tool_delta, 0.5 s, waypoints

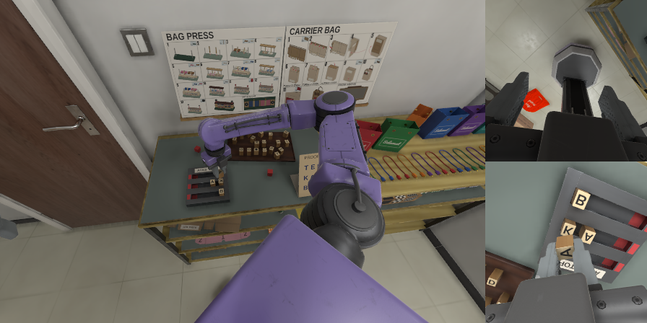R -91 583 421, 0 100 0, -78 0 -62, 21. L -394 280 58, 0 100 0, 69 0 72, 94. Head -46 51. Camera 686, 0 78 63, 100 0 0

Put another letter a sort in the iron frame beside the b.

R533546513500501396479 L500500500
